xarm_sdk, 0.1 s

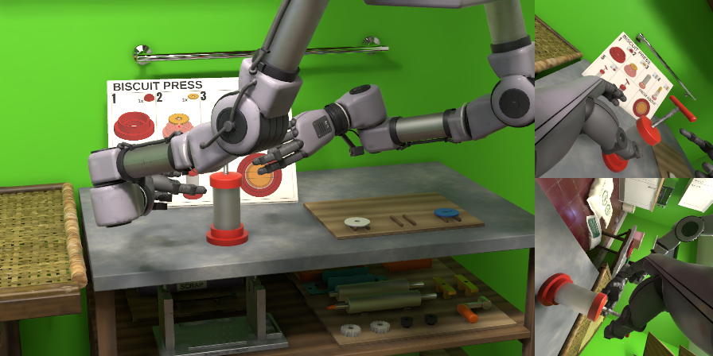R 369 -76 931, 86 35 -38, -38 92 -1, 91, tips 15 -6 124, 25 100 125, 5 101 125, -11 40 65, -27 38 59. L 482 34 888, -37 -91 -17, -93 37 0, 84, tips 15 2 124, 25 -96 125, 5 -98 126, -11 -40 65, -27 -38 59. Base. Camera -571 1296 1349, 55 -79 -27, -83 -56 -1
right.set_servo_cartesian([369.2, -76.3, 930.6, -178.3, 67.4, -156.0])
right.set_gripper_position(806)
right.move_thumb(14.8, -5.6, 124.0)
right.move_index(25.4, 100.1, 125.4)
right.move_middle(5.0, 100.6, 125.3)
right.move_ring(-11.3, 40.3, 65.4)
right.move_little(-27.1, 37.8, 59.1)
left.set_servo_cartesian([482.2, 34.3, 887.8, 179.0, -79.9, -110.8])
left.set_gripper_position(746)
left.move_thumb(14.7, 2.3, 124.1)
left.move_index(25.0, -95.8, 125.5)
left.move_middle(5.0, -98.0, 125.5)
left.move_ring(-11.3, -40.4, 65.5)
left.move_little(-27.0, -37.6, 59.0)
base.move(0.0, 0.0, 0.0)

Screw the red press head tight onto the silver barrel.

right.set_servo_cartesian([362.5, -79.0, 936.8, -178.5, 67.6, -156.2])
right.set_gripper_position(795)
right.move_thumb(14.9, -5.6, 124.0)
right.move_index(25.4, 98.8, 125.7)
right.move_middle(5.0, 99.8, 125.3)
right.move_ring(-11.3, 40.0, 66.1)
right.move_little(-27.3, 37.8, 58.7)
left.set_servo_cartesian([484.0, 40.0, 893.9, 179.2, -80.2, -111.0])
left.set_gripper_position(801)
left.move_thumb(14.9, 5.0, 124.0)
left.move_index(25.4, -98.2, 125.4)
left.move_middle(5.0, -101.0, 125.4)
left.move_ring(-11.3, -39.9, 66.0)
left.move_little(-27.3, -37.4, 59.7)
